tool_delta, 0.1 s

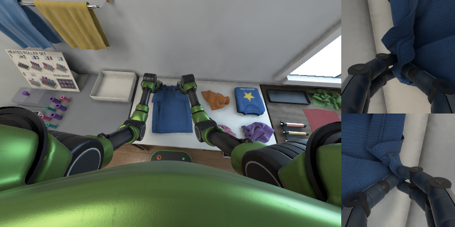R 74 786 601, -22 68 70, -21 -73 65, 0, tips 0 -7 146, 12 6 147, -12 4 147. L -88 786 607, 28 68 67, -26 73 -63, 0, tips 0 9 146, 12 -4 148, -12 -5 147. Base. Head 3 66. Camera 1600, 0 91 41, 100 0 0

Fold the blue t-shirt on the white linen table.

R499501502512500500500t500528483i500478489m500478488 L499499501488500500500t500473484i500523487m500521489 B500500500
